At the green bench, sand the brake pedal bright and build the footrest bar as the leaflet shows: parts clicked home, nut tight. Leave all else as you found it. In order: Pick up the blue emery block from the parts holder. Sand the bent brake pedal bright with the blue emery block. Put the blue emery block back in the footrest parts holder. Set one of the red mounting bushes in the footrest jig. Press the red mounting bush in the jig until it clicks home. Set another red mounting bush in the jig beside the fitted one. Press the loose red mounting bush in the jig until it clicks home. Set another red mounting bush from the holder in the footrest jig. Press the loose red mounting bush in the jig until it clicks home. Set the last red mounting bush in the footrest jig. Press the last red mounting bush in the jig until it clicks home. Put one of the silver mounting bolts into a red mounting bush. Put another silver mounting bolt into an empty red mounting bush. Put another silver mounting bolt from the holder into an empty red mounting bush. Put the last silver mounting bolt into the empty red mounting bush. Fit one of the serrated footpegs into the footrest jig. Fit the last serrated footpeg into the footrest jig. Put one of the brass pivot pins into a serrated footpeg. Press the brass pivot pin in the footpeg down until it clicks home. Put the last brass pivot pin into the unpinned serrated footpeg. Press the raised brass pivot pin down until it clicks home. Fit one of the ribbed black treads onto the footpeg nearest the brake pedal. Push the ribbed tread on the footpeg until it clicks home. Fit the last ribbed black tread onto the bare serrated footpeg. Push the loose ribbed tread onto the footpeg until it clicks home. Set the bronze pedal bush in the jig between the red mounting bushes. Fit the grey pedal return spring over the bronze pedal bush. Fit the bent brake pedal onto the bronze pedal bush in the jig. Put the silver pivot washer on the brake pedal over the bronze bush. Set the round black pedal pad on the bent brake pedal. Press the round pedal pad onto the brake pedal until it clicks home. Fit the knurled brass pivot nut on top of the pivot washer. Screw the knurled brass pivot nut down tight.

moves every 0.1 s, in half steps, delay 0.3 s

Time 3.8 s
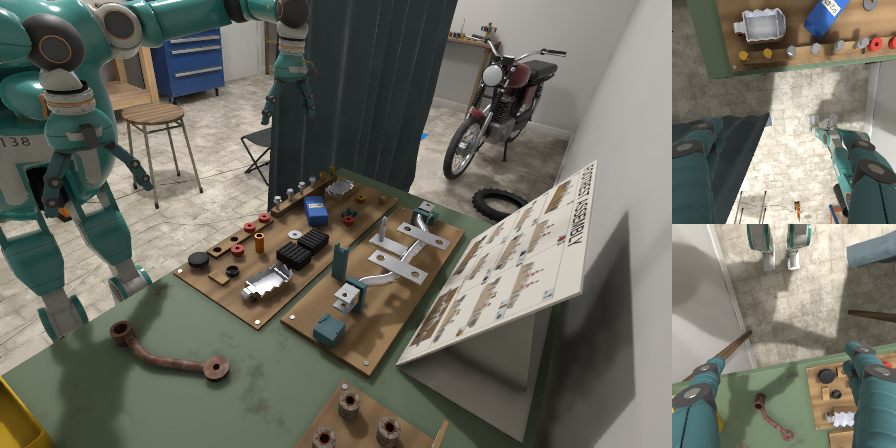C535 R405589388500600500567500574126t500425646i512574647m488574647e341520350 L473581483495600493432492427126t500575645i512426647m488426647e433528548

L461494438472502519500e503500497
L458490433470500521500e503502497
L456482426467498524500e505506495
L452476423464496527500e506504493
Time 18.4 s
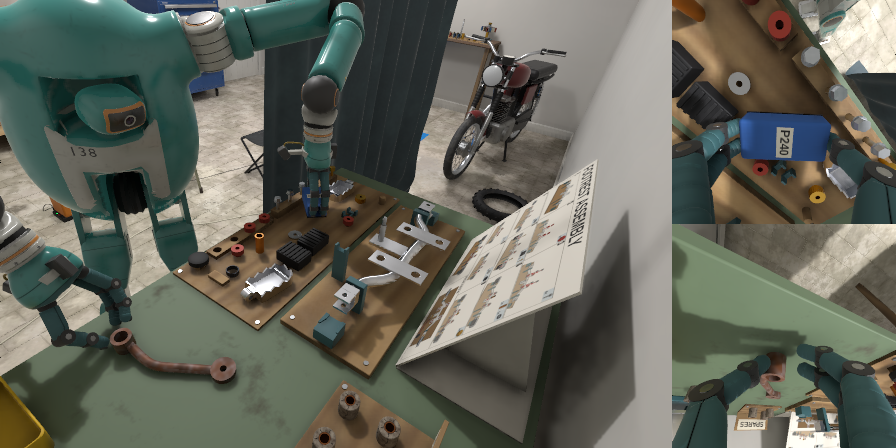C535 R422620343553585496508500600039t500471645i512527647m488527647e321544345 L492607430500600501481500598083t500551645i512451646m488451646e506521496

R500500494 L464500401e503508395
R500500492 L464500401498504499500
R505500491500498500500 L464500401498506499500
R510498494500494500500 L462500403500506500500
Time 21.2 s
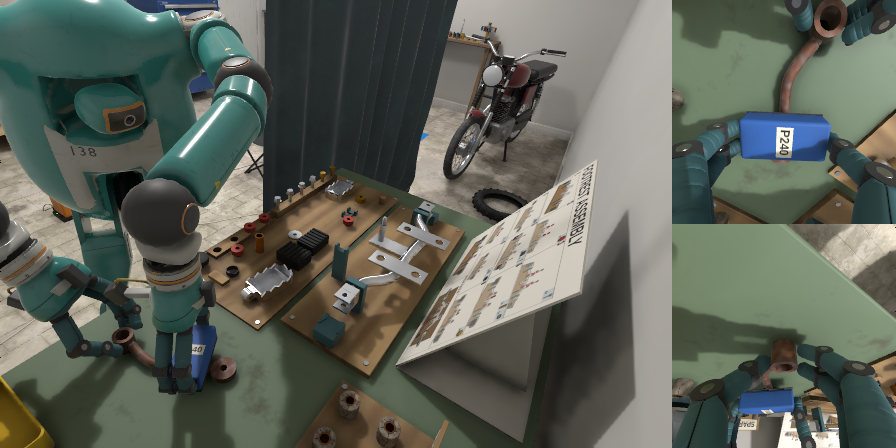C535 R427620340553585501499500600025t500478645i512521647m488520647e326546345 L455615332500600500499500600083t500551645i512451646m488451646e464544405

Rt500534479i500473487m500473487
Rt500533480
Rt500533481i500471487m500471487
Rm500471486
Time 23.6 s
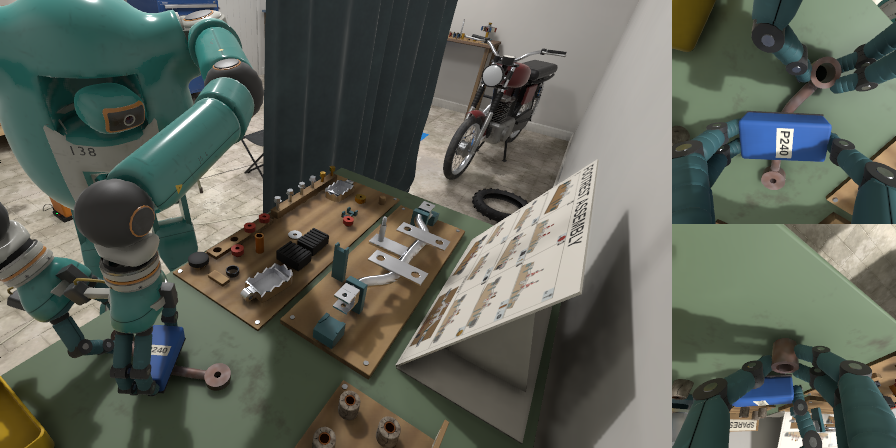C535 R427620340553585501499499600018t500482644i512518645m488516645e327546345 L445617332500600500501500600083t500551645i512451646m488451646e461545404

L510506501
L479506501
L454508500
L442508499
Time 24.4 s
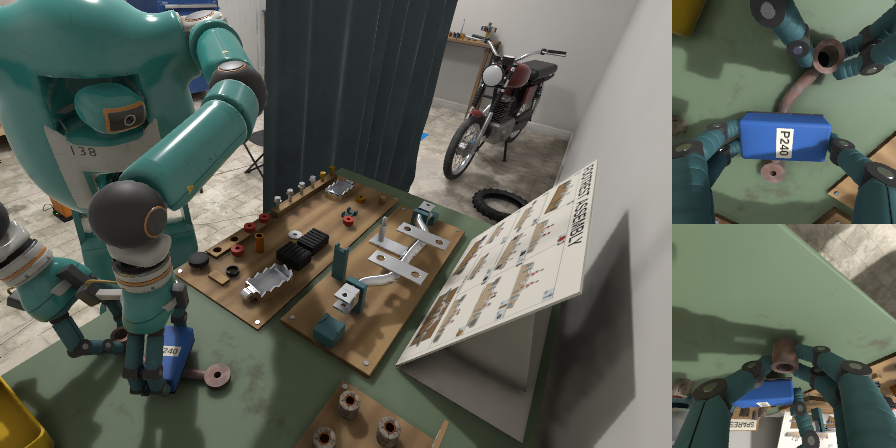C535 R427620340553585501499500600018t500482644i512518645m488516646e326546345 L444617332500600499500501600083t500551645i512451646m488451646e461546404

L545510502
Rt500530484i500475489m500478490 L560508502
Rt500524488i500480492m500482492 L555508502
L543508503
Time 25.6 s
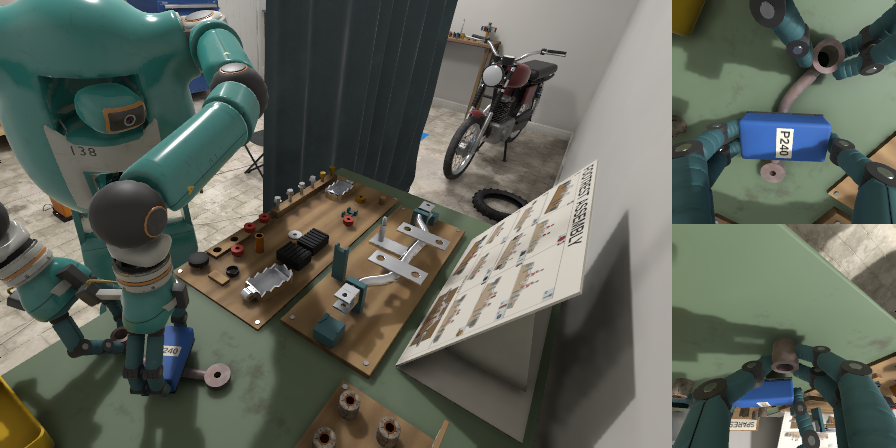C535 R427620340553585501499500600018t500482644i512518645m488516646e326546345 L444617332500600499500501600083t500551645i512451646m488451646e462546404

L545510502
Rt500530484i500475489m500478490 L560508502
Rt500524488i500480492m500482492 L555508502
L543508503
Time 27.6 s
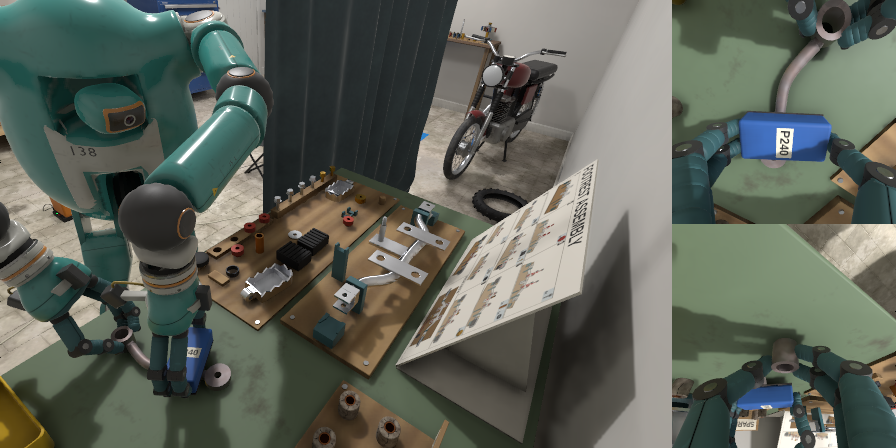C535 R427620340553585501499500600018t500482644i512518645m488516646e326546345 L454617332500600499500501600083t500551645i512451646m488451646e464548406

Rt500526487i500478491m500481492 L446510500
Rt500530484i500475489m500478490 L458510501
Rt500533482i500473488m500476489 L489510503
Rt500534480i500471487m500474488 L520510503
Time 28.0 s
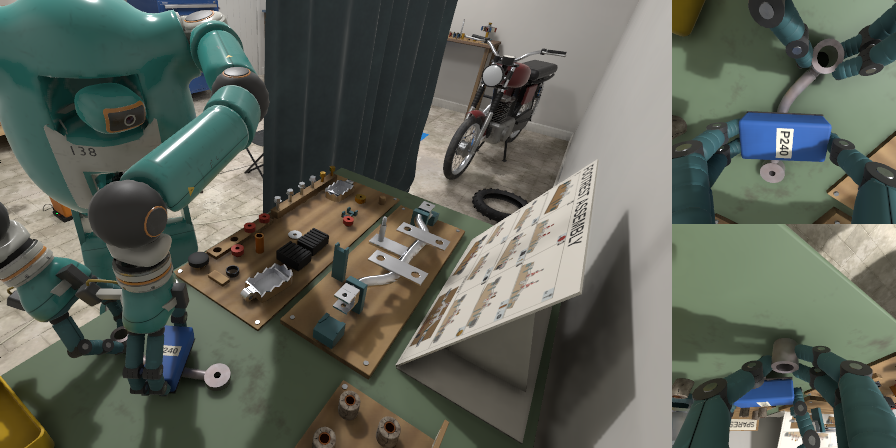C535 R427620340553585501499500600018t500482644i512518645m488516645e326546345 L446617332500600499500501600083t500551645i512451646m488451646e463548405

L545510502502500501500
Rt500530484i500475489m500478490 L560510502
Rt500524488i500480492m500483492 L555508502
L543508503
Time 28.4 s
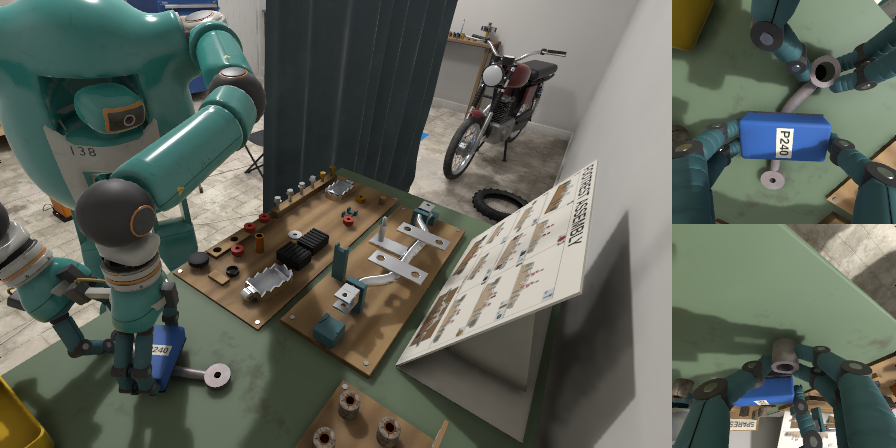C535 R427620340553585501499500600018t500482644i512518645m488516646e327546345 L445617332500600499501501600083t500551645i512451646m488451646e462548404

L512508503
L481508503
L454508502
L442510501
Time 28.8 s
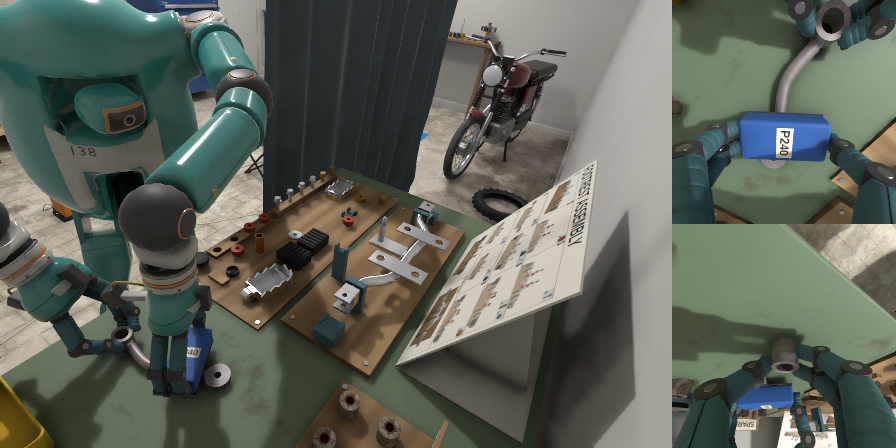C535 R427620340553585501499500600018t500482644i512519645m488516646e326546345 L454617332500600500500500600083t500551645i512451646m488451646e464549406

Rt500526487i500478491m500481492 L446510500
Rt500530484i500475489m500479490 L458510501
Rt500533482i500473488m500476489 L489510501
Rt500534480i500471487m500475488 L520510503
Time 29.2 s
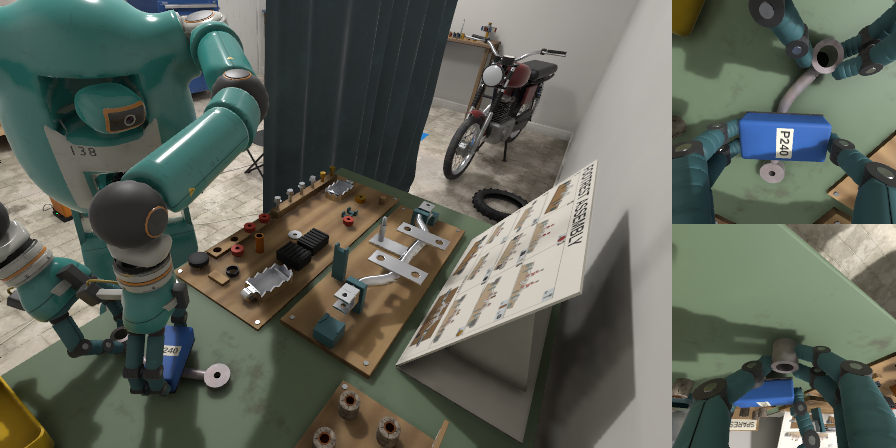C535 R427620340553585501499500600018t500482644i512519645m488516645e326546345 L445617332500600499500501600083t500551645i512451646m488451646e463549405

L545508502
Rt500530484i500475489m500478490 L560508502
Rt500524488i500479492m500483493 L555508502
L543508503
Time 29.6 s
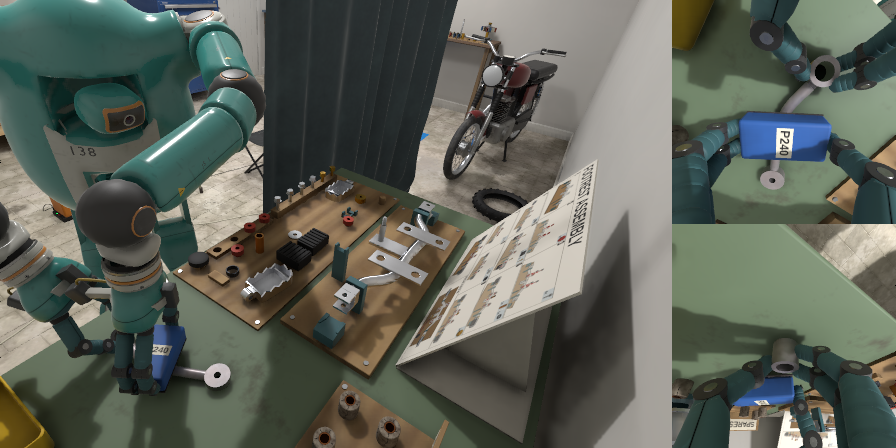C535 R427620340553585501499500600018t500482644i512518645m488516645e327546345 L446617332500600500501500600083t500551645i512451646m488451646e462549405

L526506503
L512506501
hold
Rt500526487i500478491m500481492
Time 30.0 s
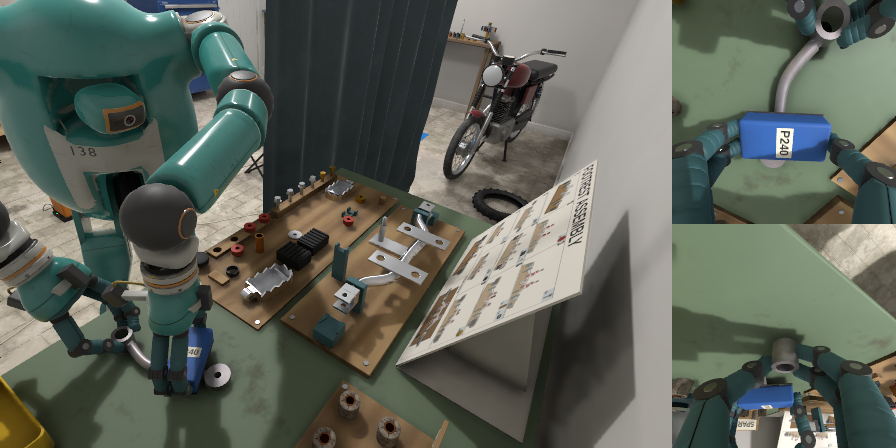C535 R428620340553585501499500600018t500482644i512519645m488516646e326546345 L455617332499600500501500600083t500551645i512451646m488451646e465549406

Rt500525488i500479492m500482492 L504506501
Rt500528486i500477490m500479491 L489508501
Rm500480491 L473508501
Rt500524489i500479492m500482493 L452508502
L442510501
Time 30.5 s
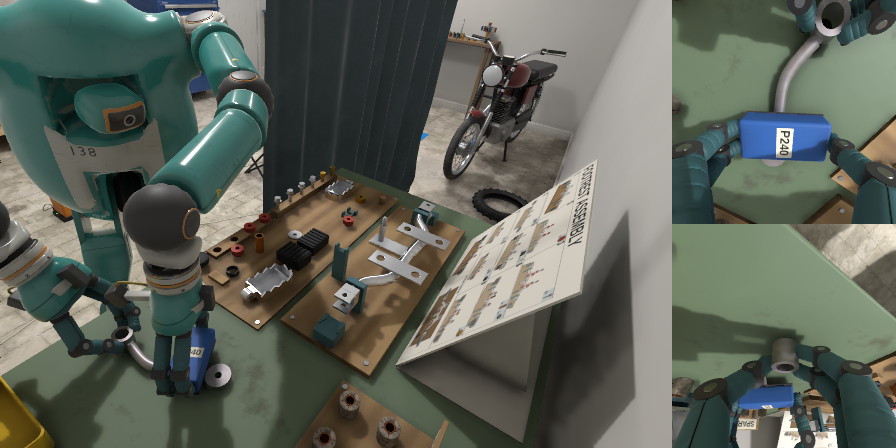C535 R428620340553585501499500600018t500482644i512519645m488516646e327546345 L455617332499600500501500600083t500551645i512451646m488451646e464550406

Rt500525488 L446510502
Rt500529485i500477490m500480491 L458510501
Rt500532482i500474488m500477489 L489510501
Rt500535480i500471487m500475488 L520510501
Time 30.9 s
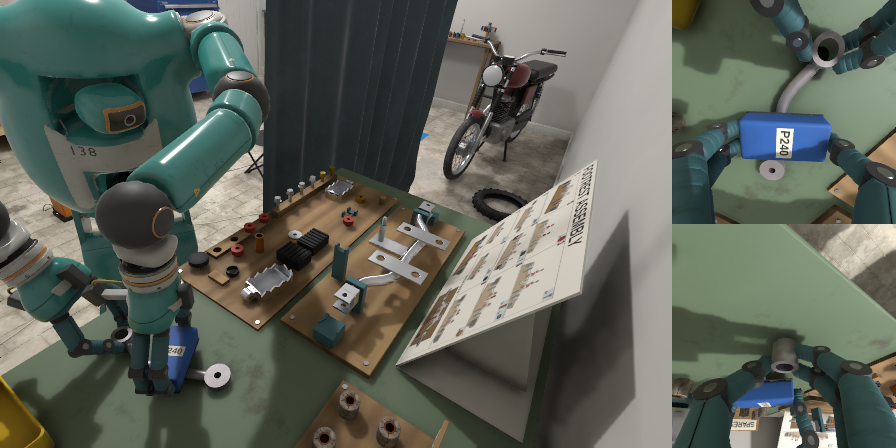C535 R427620340553585501499500600019t500481644i512518645m488516646e326546345 L447617332500600499500501600083t500551645i512451646m488451646e462550405

L545510502
L559508503
Rt500532482i500473488m500476489 L555508504
Rt500527486i500477491m500480492 L543506503
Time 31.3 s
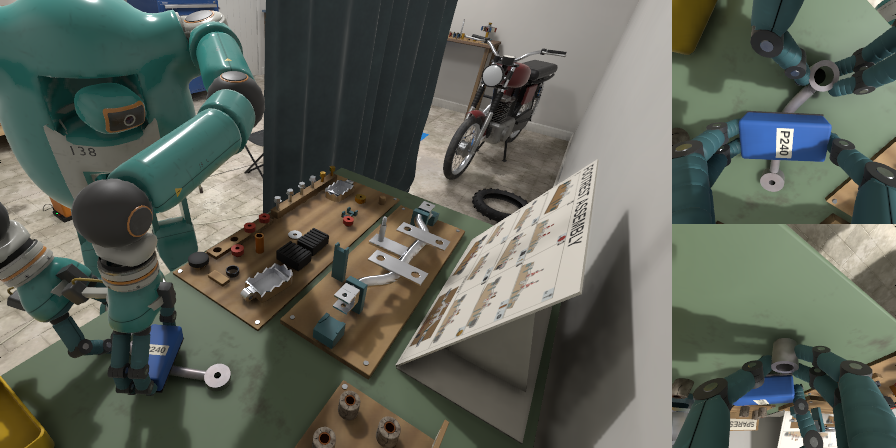C535 R427620340553585501499500600018t500482644i512518645m488516646e326546345 L444617332500600500501500600083t500551645i512451646m488451646e461550404

Rt500524488i500479492m500483493 L512508501
L479508501
L454508500
L442508501
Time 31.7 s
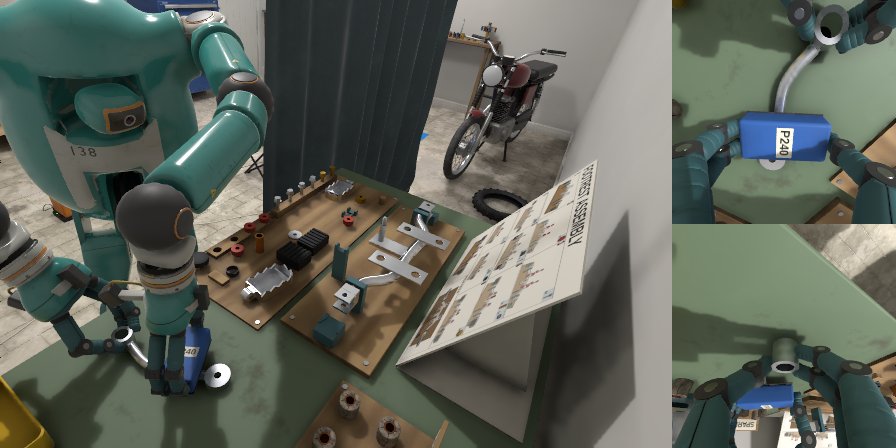C535 R428620340553585501499500600018t500482644i512519645m488516646e327546345 L454617332499600500501500600083t500551645i512451646m488451646e465550406

L446510502
Rt500526487i500478491m500481492 L458510501
Rt500530484i500475489m500478490 L489510501
Rt500533481i500472487m500475488 L520510503
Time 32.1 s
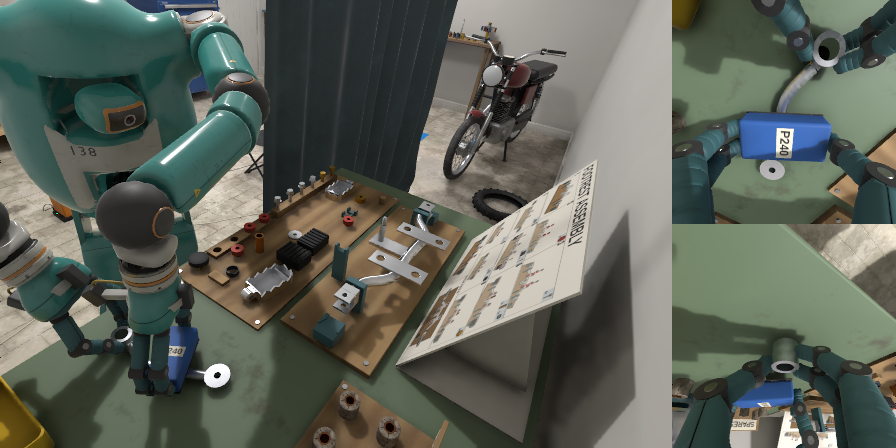C535 R427620340553585501499500600018t500482644i512519646m488516646e326546345 L447617332500600499500501600083t500551645i512451646m488451646e462550405

Rt500532481m500476488 L546510504
Rt500527486i500477491m500480491 L560510502
Rt500524488i500479492m500483493 L555508502
L541508503
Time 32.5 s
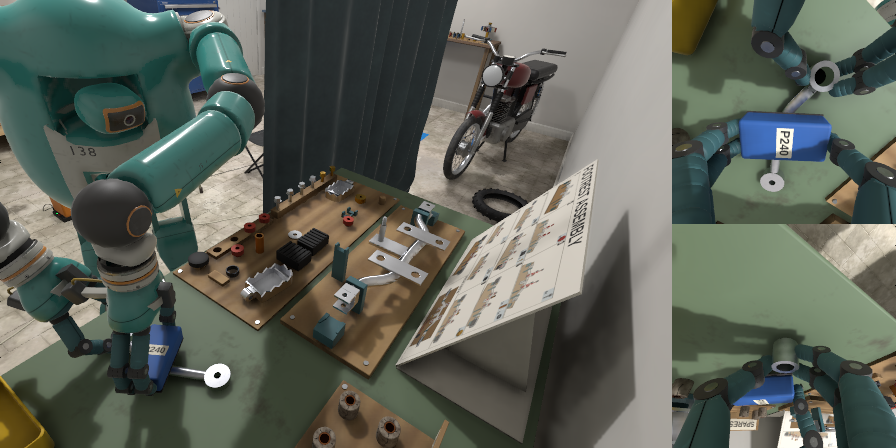C535 R427620340553585501499500600018t500482644i512519645m488516646e327546345 L445617332500600500501500600083t500551645i512451646m488451646e462551405

L512508501
L481508501
L456508501
L442510501
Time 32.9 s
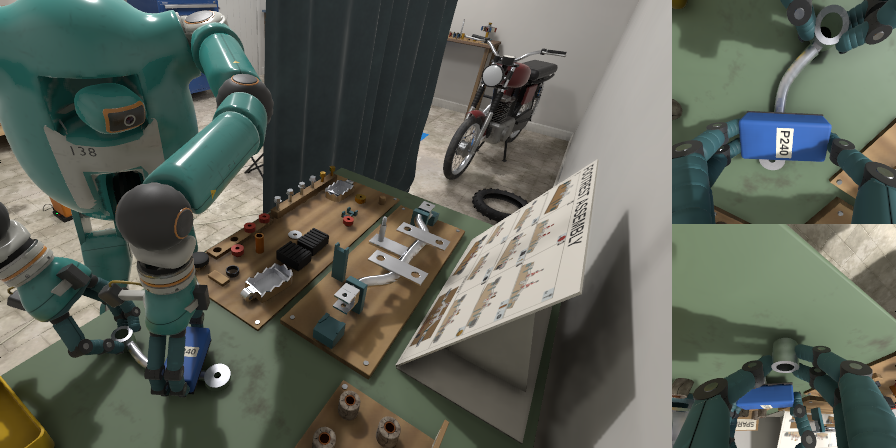C535 R428620340553585501499500600018t500482644i512519646m488516646e326546345 L454617332499600500501500600083t500551645i512451646m488451646e464551406

L446510502
Rt500526487i500478491m500481492 L458510501
Rt500530484i500475489m500478490 L489510501
Rt500533481i500472487m500475488 L520510501
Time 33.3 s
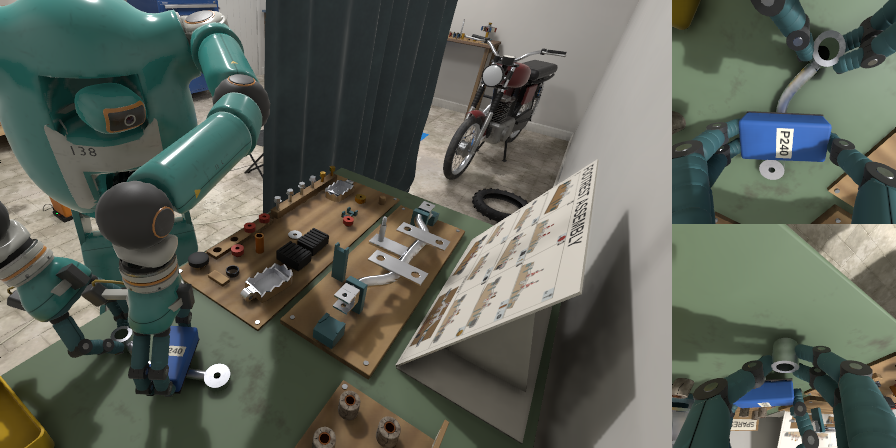C535 R427620340553585501499500600018t500482644i512519646m488516646e326546345 L445617332500600499500501600083t500551645i512451646m488451646e462551405

Rt500532481m500476488 L545510502
Rt500527486i500477490m500480491 L559508503
Rt500524488i500479492m500482492 L557508503
L545506502
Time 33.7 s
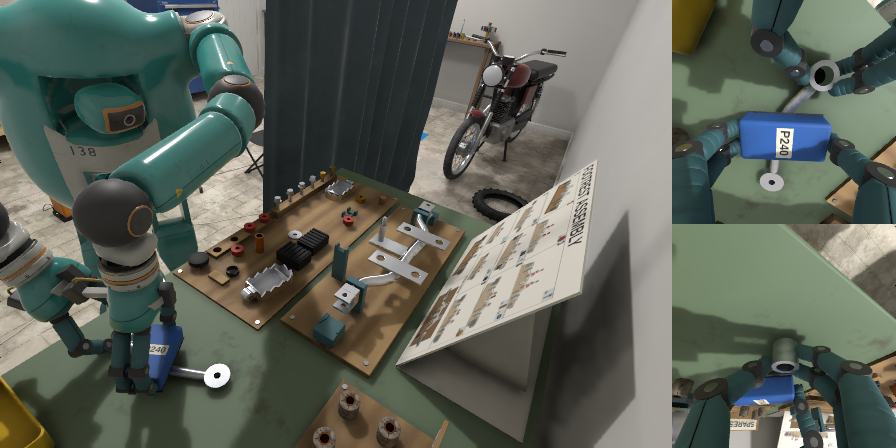C535 R427620340553585501499500600018t500482644i512519646m488516646e326546345 L444616332500600500501500600083t500551645i512451646m488451646e461551405

L525506500
L512506501
hold
hold
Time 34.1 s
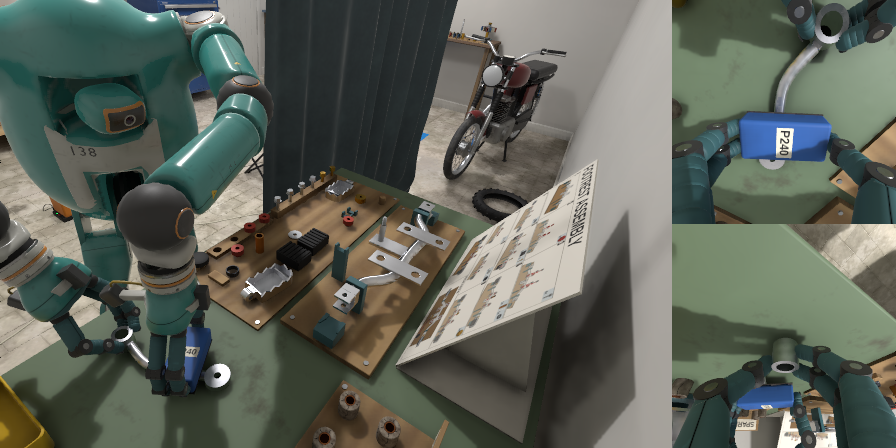C535 R428620340553585501499500600018t500482644i512519646m488516646e326546345 L454617332499600500501500600083t500551645i512451646m488451646e464551406

Rt500529484i500475489m500478490 L498506501
Rt500533481i500472487m500475488 L483508502
Rt500532481 L463510500
Rt500527486i500477490m500480491 L446510502
Rt500524488i500479492m500483492 L442510501
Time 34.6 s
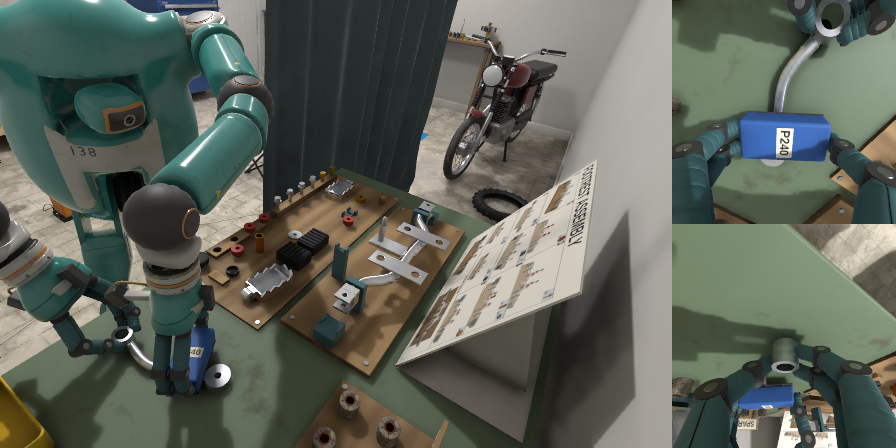C535 R428620340553585501499500600018t500482644i512519646m488516646e327546345 L454617332500600500500500600083t500551645i512451646m488451646e464551406

L450510501
Rt500528485i500476490m500480491
Rt500531482i500474488m500477489 L505512503
Rt500534480i500471487m500474488 L532510503
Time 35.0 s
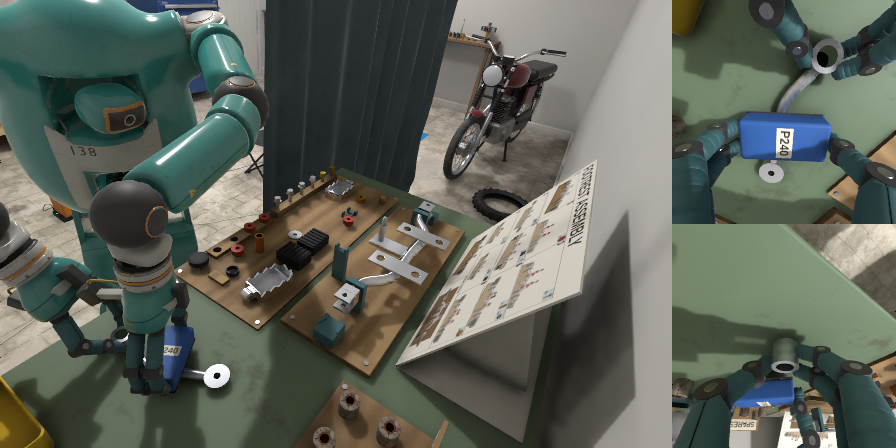C535 R427620340553585501499500600018t500482644i512519646m488516646e326546345 L446617332500600499500501600083t500551645i512451646m488451646e462552405

Rt500532482i500473488m500476489 L555510502
Rt500532481 L559508503
Rt500528485i500476490m500480491 L551508503
Rt500524488i500479492m500483493
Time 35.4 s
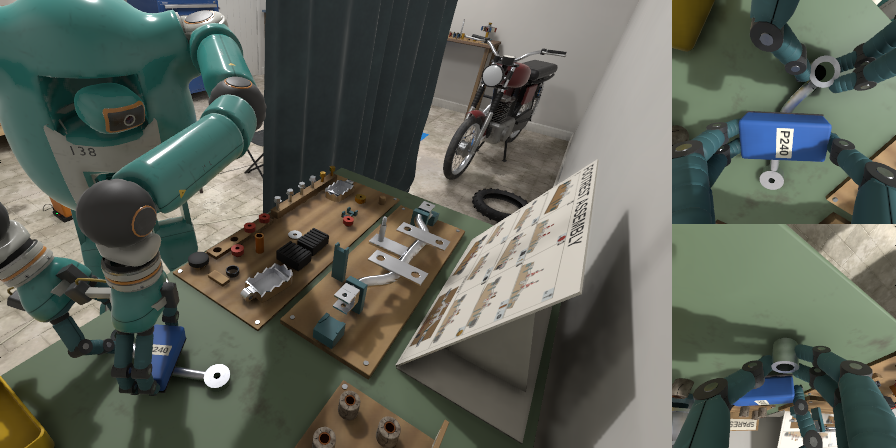C535 R427620340553585501499500600018t500482644i512519645m488516646e327546345 L445617332500600499501501600083t500551645i512451646m488451646e462552405

L494508500
L467508501
L448508502
L444510501
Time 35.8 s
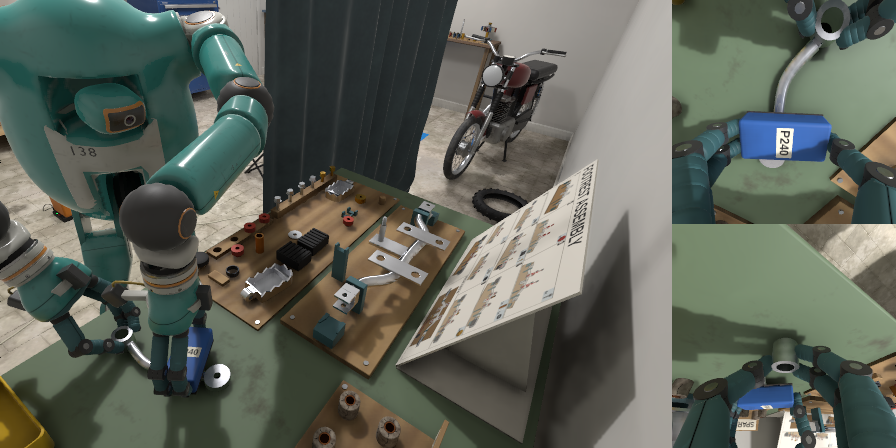C535 R428620340553585501499500600018t500482644i512519646m488516646e327546345 L454617332499600499501501600083t500551645i512451646m488451646e464552406

L450510501
Rt500528485i500476490m500480491
Rt500531482i500473488m500477489 L506510502
Rt500534479i500471486m500474487 L532510503
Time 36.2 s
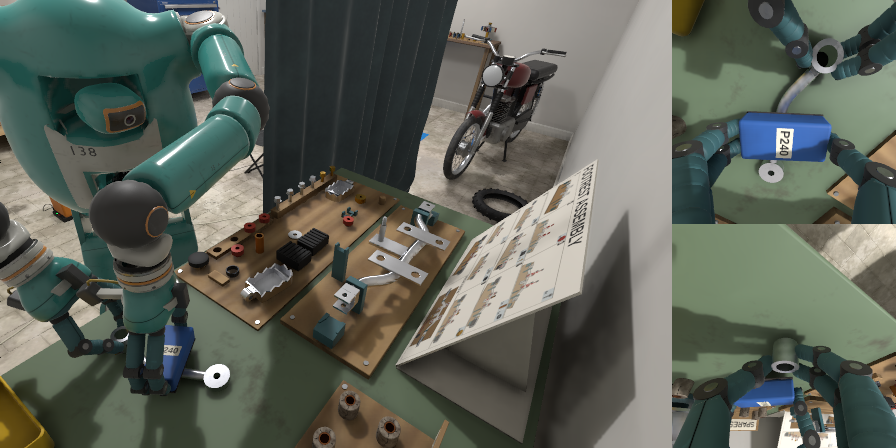C535 R427620340553585501499500600018t500482644i512519646m488516646e326546345 L446617332500600499500501600083t500551645i512451646m488451646e462552405

Rt500532482i500473488m500476489 L555510502
Rt500527486i500477490m500480491 L557508503
Rt500524489i500479492m500482493 L551508503
Rt500524488 L535508501
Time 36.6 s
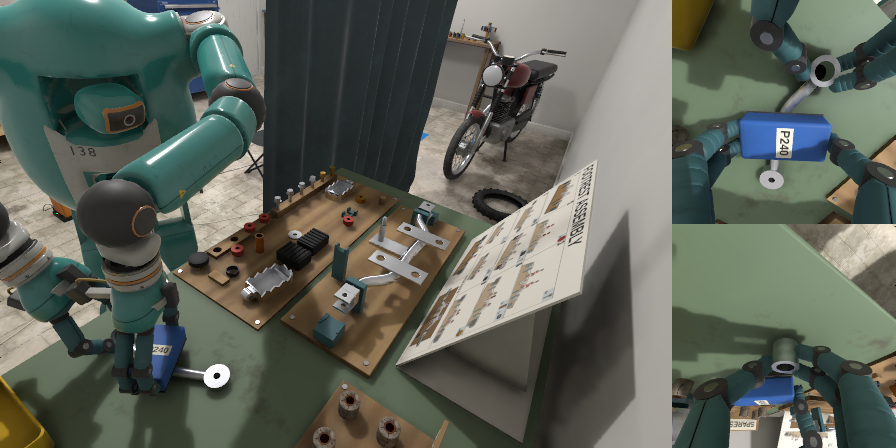C535 R427620340553585501499500600018t500482644i512519645m488516646e327546345 L445616332500600499501501600083t500551645i512451646m488451646e462553405

Rm500482492 L518508501
hold
Rt500528485i500476490m500479490
Rt500531482i500474488m500476488
